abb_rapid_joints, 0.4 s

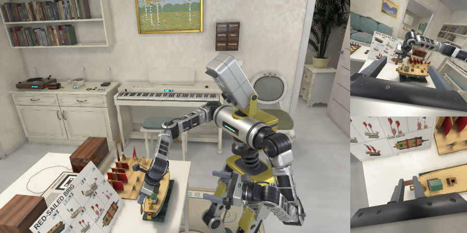R joints 84 -3 -88 55 -123 91 95, 587 -11 946, 35 -28 -89, -60 -80 1, 23. L joints -3 24 33 136 -84 73 -26, 374 218 1103, 62 -78 -7, -77 -62 13, 110. Torso joints 420. Base. Camera 808 814 1725, -40 -81 -42, -89 46 -4
T_ROB_R: MoveAbsJ [83.9,-2.8,-88.1,55.5,-122.8,91.3,95.2], vmax, fine, tool0;
T_ROB_R: g_MoveTo 22.8;
T_ROB_L: MoveAbsJ [-2.9,23.6,32.6,135.6,-83.8,73.3,-26.1], vmax, fine, tool0;
T_ROB_L: g_MoveTo 110.0;
Set_torso [420.3];
Set_base [0.0,0.0,0.0];

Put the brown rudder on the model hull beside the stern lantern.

T_ROB_R: MoveAbsJ [79.6,-7.8,-90.7,51.9,-125.3,88.1,98.7], vmax, fine, tool0;
T_ROB_R: g_MoveTo 0.1;
T_ROB_L: MoveAbsJ [-2.9,23.6,32.6,135.6,-83.7,73.4,-26.2], vmax, fine, tool0;
Set_base [-0.2,0.0,0.0];
